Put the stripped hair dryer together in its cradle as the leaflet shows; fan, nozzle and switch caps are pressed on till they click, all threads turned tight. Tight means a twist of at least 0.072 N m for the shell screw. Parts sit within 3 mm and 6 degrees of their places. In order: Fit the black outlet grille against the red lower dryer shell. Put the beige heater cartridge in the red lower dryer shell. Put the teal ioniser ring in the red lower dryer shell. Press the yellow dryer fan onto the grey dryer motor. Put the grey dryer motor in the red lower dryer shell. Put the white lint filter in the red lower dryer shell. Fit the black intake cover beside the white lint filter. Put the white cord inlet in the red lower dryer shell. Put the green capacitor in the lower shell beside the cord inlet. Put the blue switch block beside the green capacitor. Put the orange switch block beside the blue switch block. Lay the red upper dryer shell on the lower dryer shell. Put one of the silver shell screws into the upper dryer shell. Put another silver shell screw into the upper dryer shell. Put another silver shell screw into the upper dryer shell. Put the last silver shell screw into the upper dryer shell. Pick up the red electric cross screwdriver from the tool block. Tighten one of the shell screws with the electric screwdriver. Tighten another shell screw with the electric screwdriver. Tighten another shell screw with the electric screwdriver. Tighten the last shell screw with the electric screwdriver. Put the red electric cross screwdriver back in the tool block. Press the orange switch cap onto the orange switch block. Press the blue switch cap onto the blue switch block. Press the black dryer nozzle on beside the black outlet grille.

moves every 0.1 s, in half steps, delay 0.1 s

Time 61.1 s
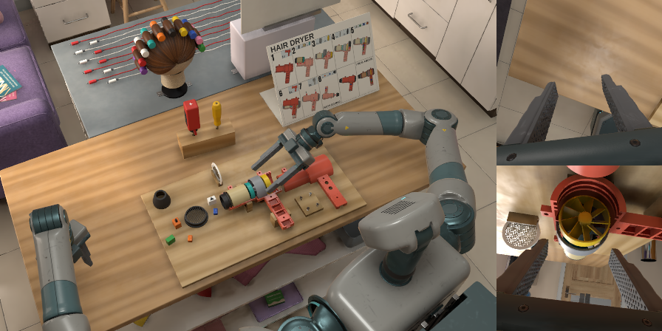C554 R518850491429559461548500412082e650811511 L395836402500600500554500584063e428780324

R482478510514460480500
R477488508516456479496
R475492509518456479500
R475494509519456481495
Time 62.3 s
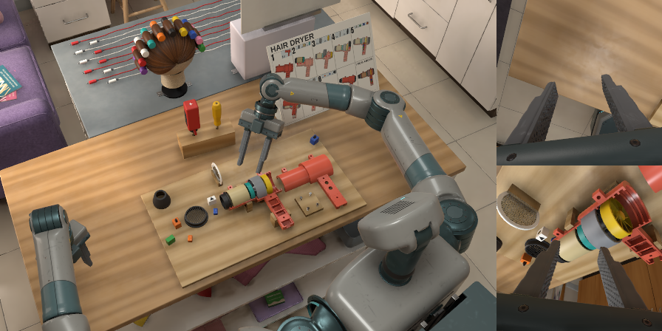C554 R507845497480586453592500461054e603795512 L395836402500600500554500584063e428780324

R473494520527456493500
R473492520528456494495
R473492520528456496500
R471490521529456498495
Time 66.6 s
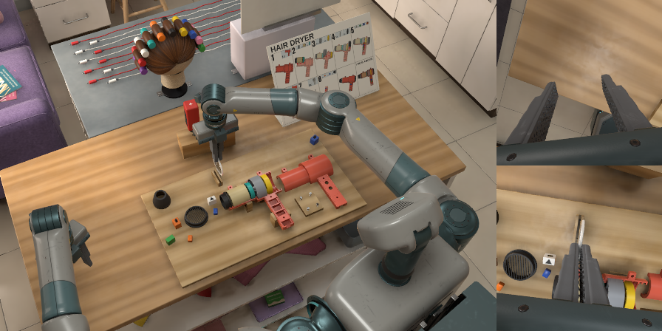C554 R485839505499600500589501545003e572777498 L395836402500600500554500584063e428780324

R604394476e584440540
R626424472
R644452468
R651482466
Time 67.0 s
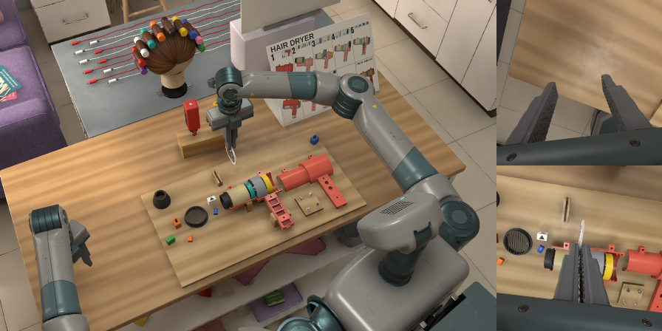C554 R499824501499600501589501545003e587769506 L395836402500600500554500584063e428780324

R651508466
R634546470
R608582475
R572612483
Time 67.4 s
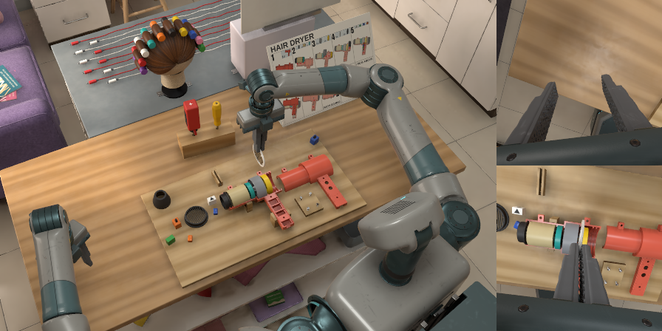C554 R520825497499600501589501545003e606772512 L395836402500600500554500584063e428780324

R543624489
R521612495
R509588497
R506554498
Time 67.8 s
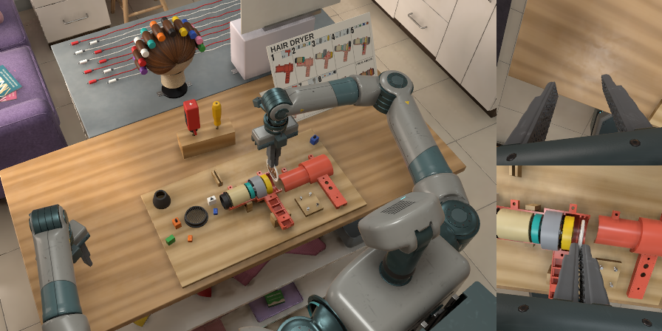C554 R527843495500600500589500545003e610782514 L395836402500600500554500584063e428780324

hold
R504510499
hold
hold
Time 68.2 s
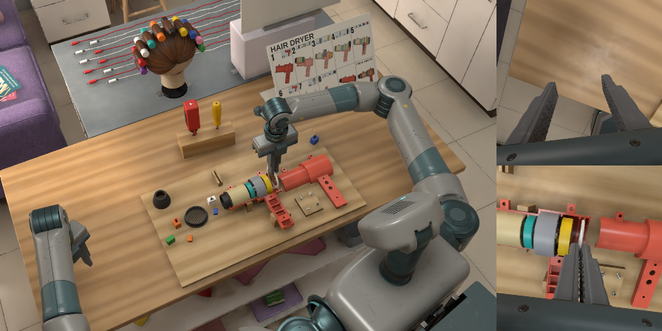C554 R527848495500600500589500545003e610784514 L395836402500600500554500584063e428780324

hold
R502508499
R502516499
R502522499
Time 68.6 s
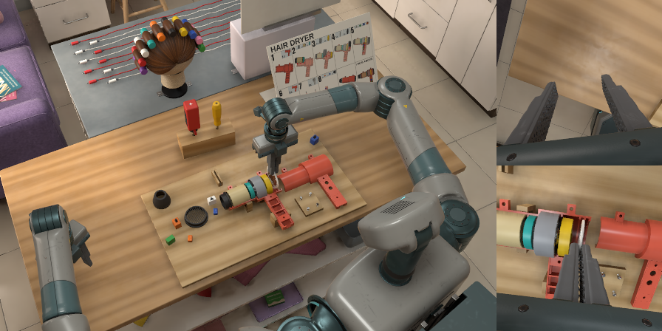C554 R527849495500600500589500545003e610785514 L395836402500600500554500584063e428780324

R502524499
R502522499
R502520499e496504499
R504514501e500502500
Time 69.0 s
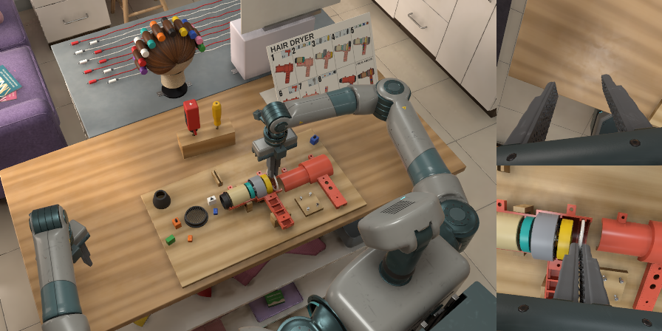C554 R527853495500600500589500545003e610787514 L395836402500600500554500584063e428780324

hold
hold
hold
R502500499502500499511
hold
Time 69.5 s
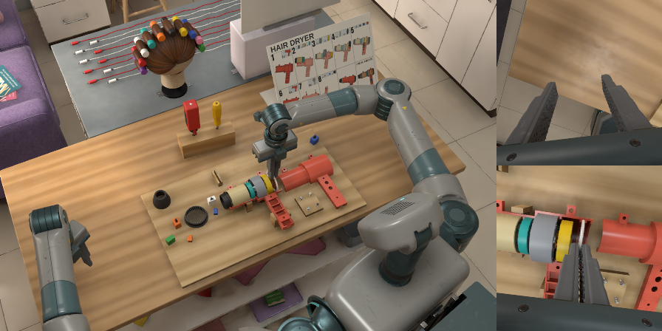C554 R527854495499600500589501545003e611787514 L395836402500600500554500584063e428780324

R502498499
hold
hold
hold
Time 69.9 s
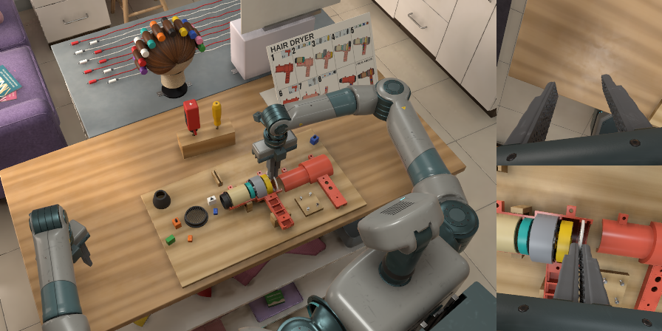C554 R527854495500600500589500545014e610787514 L395836402500600500554500584063e428780324

hold
hold
R502494499
R499476498500498500500
R492456494503494501517
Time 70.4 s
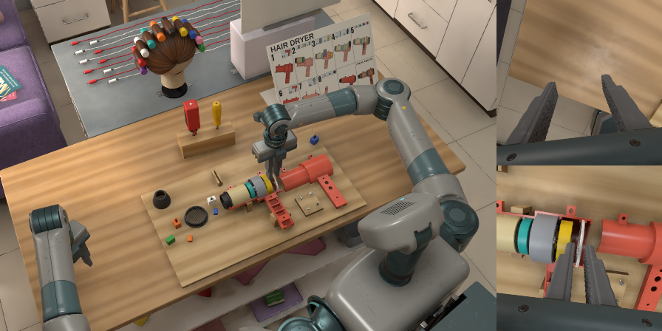C554 R527854495500600501589500545014e610786514 L395836402500600500554500584063e428780324

R469456485506482504500
R446468474512470509531
R427484467517460511500
R416492462517454513513
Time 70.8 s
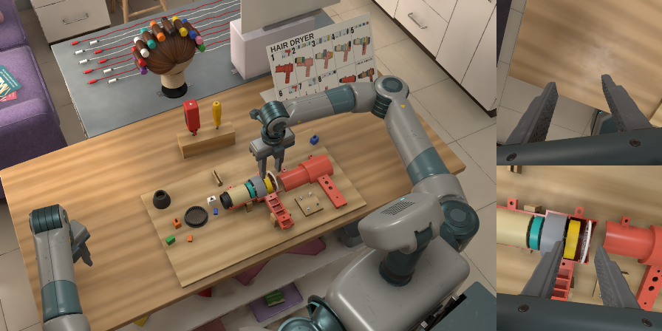C554 R522848493497600504585500553047e605783513 L395836402500600500554500584063e428780324

R412496461518452515500
R411496459516450516512
R411496457517450517500
R409496458515450518510
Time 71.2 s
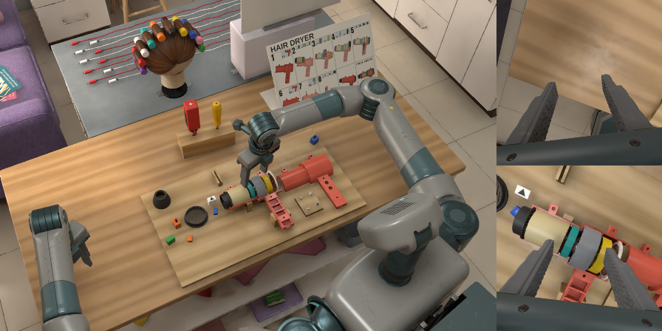C554 R508847487489599511569500573071e595783510 L395836402500600500554500584063e428780324

R408498456514450521500
R407500454512450521506
R407506454510452522500
R407510454510452522500
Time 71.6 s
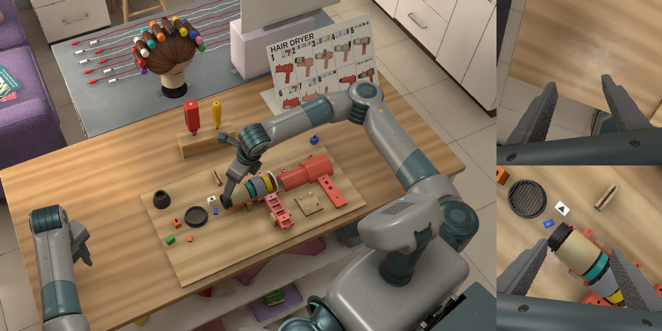C554 R494848481476596513547500588087e587784507 L395836402500600500554500584063e428780324

R407518454509452525500
R409526454509450525500
R413538452506452523500
R421546456504456522500
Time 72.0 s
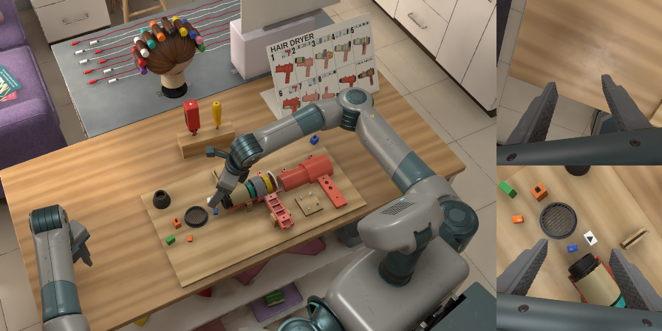C554 R480851474462592509523500597087e581789504 L395836402500600500554500584063e428780324

R444552467502468516500
R467552480
R487540492500492506500
hold
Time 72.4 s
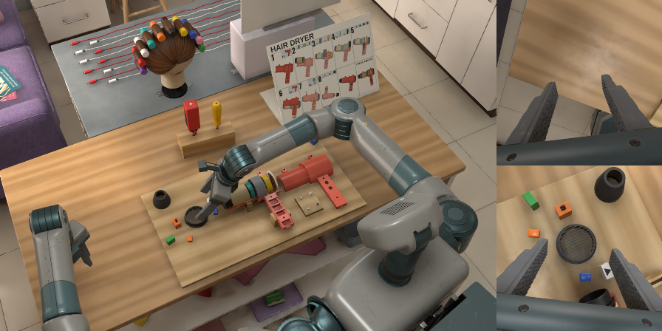C554 R471858469454589503507500600087e579796503 L395836402500600500554500584063e428780324

hold
hold
hold
hold
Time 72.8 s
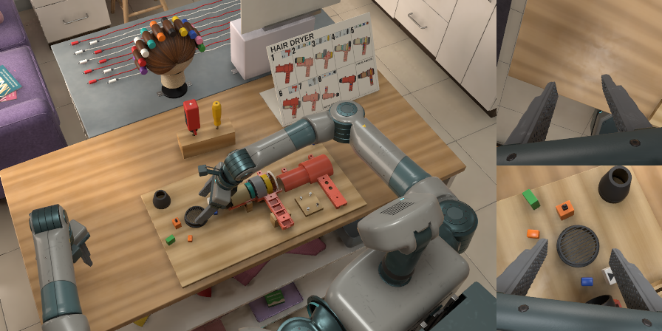C554 R470861469453588503506500600087e579797503 L395836402500600500554500584063e428780324

R498512501
R494528500
R485548501
R481556500
R480554498
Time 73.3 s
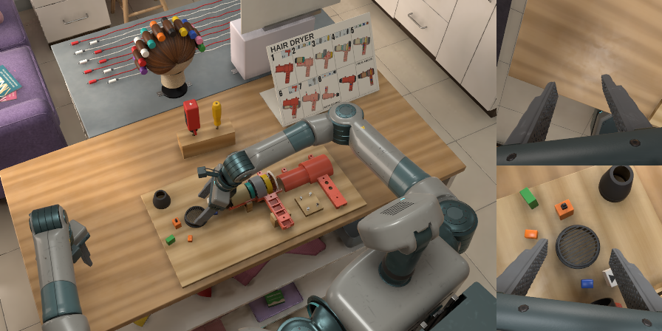C554 R469865469453588503506500600087e578801501 L395836402500600500554500584063e428780324

R485544499
R491526499
hold
hold
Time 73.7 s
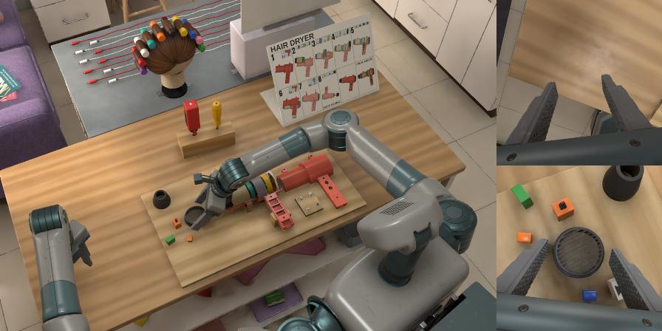C554 R466872469453588503506500600087e576804500 L395836402500600500554500584063e428780324

hold
R502498499500500500473
hold
hold
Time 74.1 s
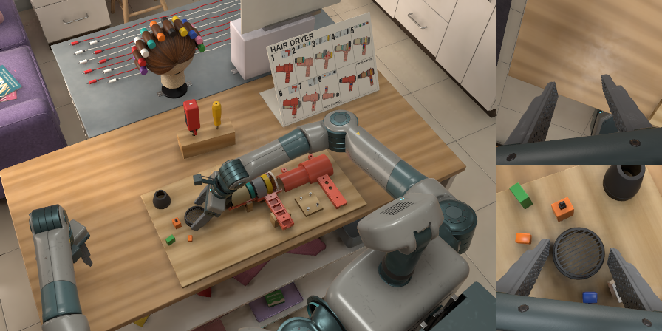C554 R466872469453588503506500600068e576804500 L395836402500600500554500584063e428780324

hold
hold
R502498499501500502504
hold
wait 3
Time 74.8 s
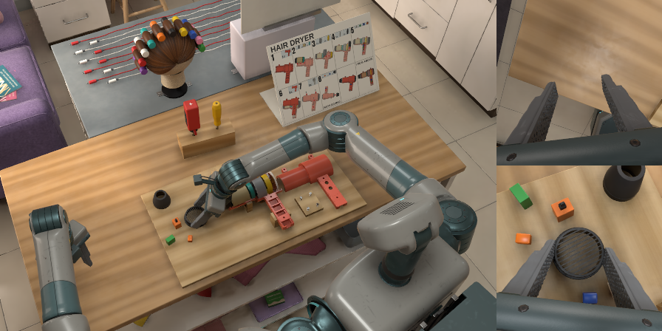C554 R466872469453588503506500600068e576804500 L395836402500600500554500584063e428780324

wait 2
R504474501
R507448502499502498500
R515410507499512492500
R527386512497524486500
R540372516496534478500
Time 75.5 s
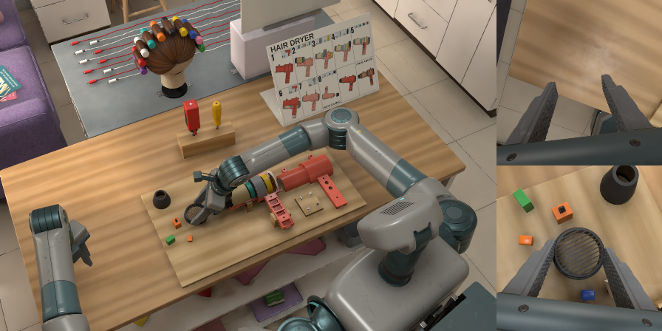C554 R467865470455589504509500600068e576798501 L395836402500600500554500584063e428780324

R547370519495540474500
R552384520493544473500
R554400521493546473500
R556426520491546474500
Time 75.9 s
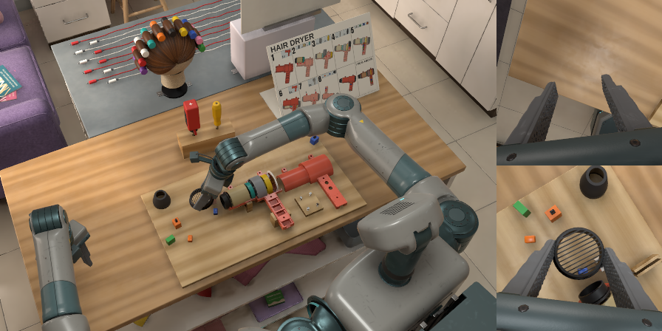C554 R473846472467594510529500596068e573783500 L395836402500600500554500584063e428780324

R555448519489546474500
R553470519486546473500
R553484517485546476500
R553494517485546476500
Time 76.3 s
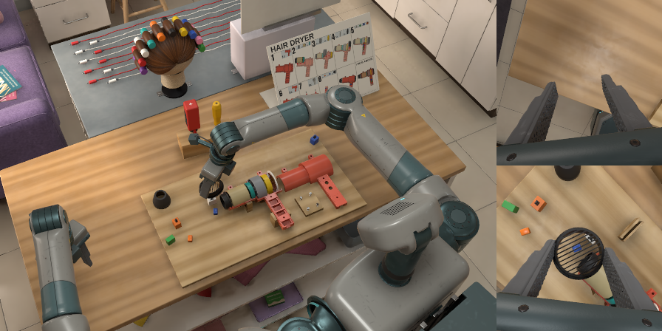C554 R481838476483598510551500586068e572778499 L395836402500600500554500584063e428780324

R552496515483546476500
R552498515482546479500
R551498514480546479500
R551498512479546482500
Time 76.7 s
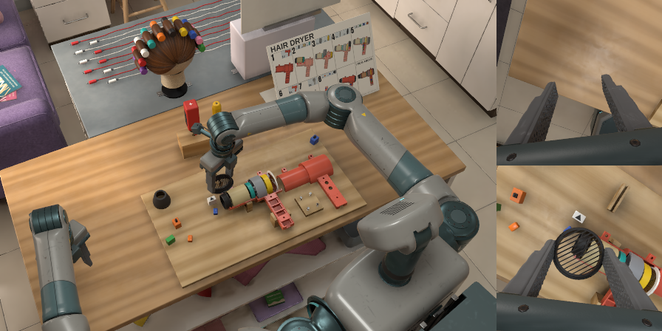C554 R488838478496600504571500571068e573778499 L395836402500600500554500584063e428780324

R551498512477548483500
R551498512478546485500
R548498510476546485500
R546498511476546487500
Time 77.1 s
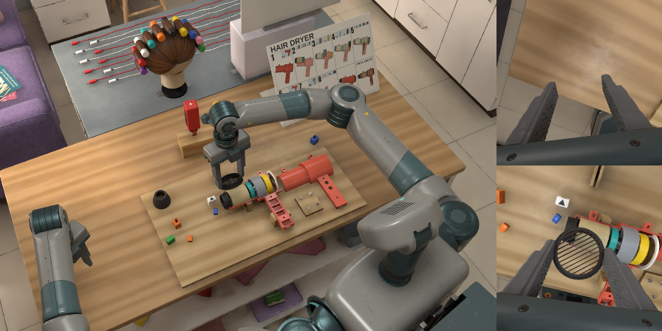C554 R495838480504600492586500551068e577779502 L395836402500600500554500584063e428780324

R546496511474546488500
R545496512473546490500
R544496510471546491500
R544496510472546493500
